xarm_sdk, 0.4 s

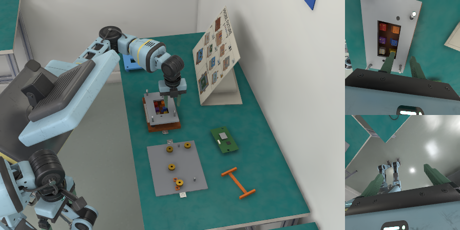R 328 -281 347, 0 0 -100, 0 -100 0, 110. L 389 511 78, -2 3 -100, 90 44 0, 41. Base. Camera 785 -789 1337, -21 68 -70, 96 29 0
right.set_servo_cartesian([328.2, -280.6, 347.0, 180.0, 0.0, 0.0])
right.set_gripper_position(850)
left.set_servo_cartesian([388.6, 510.7, 78.2, 180.0, -2.1, 116.0])
left.set_gripper_position(320)
base.move(0.0, 0.0, 0.0)

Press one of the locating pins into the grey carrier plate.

right.set_servo_cartesian([328.3, -280.8, 347.0, 180.0, 0.0, 0.0])
left.set_servo_cartesian([424.3, 451.2, 111.9, 180.5, -1.6, 102.0])
left.set_gripper_position(173)
